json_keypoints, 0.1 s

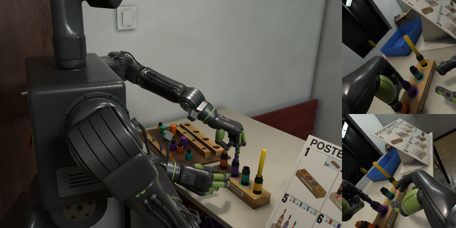R 439 87 846, 92 26 -28, 27 -96 -1, 32, tips 15 23 124, 23 70 126, 6 71 126, -10 40 66, -21 39 60. L 520 142 873, 18 -21 -96, -78 56 -27, 0, tips 21 -44 80, 17 -52 126, 6 -44 74, -10 -40 66, -23 -38 60. Base. Camera -63 -747 1405, 35 87 -36, 93 -37 2
{"right": {"points": [328.5, 54.8, 879.6, 432.2, 111.6, 846.3, 446.5, 61.4, 846.0], "thumb": [15.0, 23.3, 124.3], "index": [23.4, 70.4, 125.6], "middle": [6.0, 70.5, 125.5], "ring": [-9.9, 40.1, 66.4], "little": [-21.3, 39.0, 59.7]}, "left": {"points": [498.2, 167.7, 988.5, 512.0, 147.7, 870.6, 527.7, 136.5, 876.0], "thumb": [21.1, -44.2, 80.4], "index": [16.5, -51.9, 125.7], "middle": [5.8, -44.0, 74.1], "ring": [-10.3, -39.8, 66.4], "little": [-22.5, -38.5, 59.6]}, "base": [0.0, 0.0, 0.000]}

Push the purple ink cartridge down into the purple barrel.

{"right": {"points": [331.0, 55.4, 878.8, 434.5, 112.2, 845.3, 448.8, 61.9, 845.0], "thumb": [15.1, 23.0, 124.3], "middle": [6.0, 70.7, 125.6], "ring": [-9.9, 40.1, 66.5], "little": [-21.1, 39.0, 60.2]}, "left": {"points": [502.2, 165.3, 1012.8, 513.6, 146.4, 894.4, 528.9, 134.6, 899.5], "thumb": [21.5, -44.0, 80.9], "index": [16.3, -51.2, 125.1], "middle": [5.8, -43.9, 74.9], "ring": [-9.9, -39.9, 66.5], "little": [-22.4, -38.5, 59.8]}, "base": [-0.1, 0.1, 0.000]}
